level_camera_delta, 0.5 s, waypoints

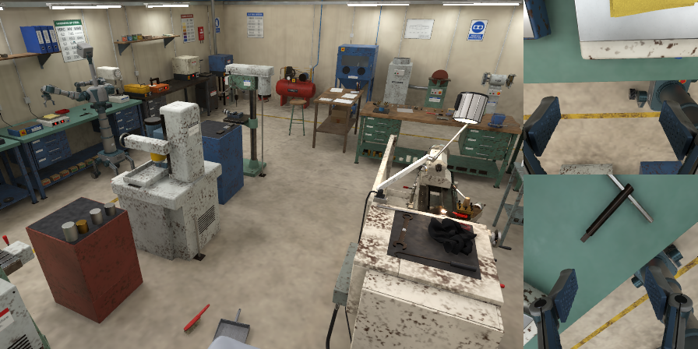R -2566 1219 4694, 1 100 0, 93 -1 36, 69. L -2737 1171 4230, 0 100 0, 48 0 88, 96. Base. Camera 1443, 0 46 89, 100 0 0

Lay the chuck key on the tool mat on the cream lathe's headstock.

R494568515500547501486 L500500500500500500500
